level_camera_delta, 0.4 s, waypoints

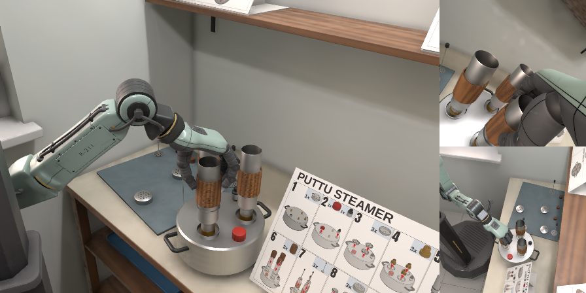R -12 491 724, 11 99 4, 92 -12 36, 51, tips 19 22 148, 28 91 150, 5 93 149, -16 86 146. Base. Camera 752, 2 49 87, 100 -3 0

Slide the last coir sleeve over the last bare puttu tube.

R500514500500500499486t502524495i499485497m500491498r500502500 B500500499
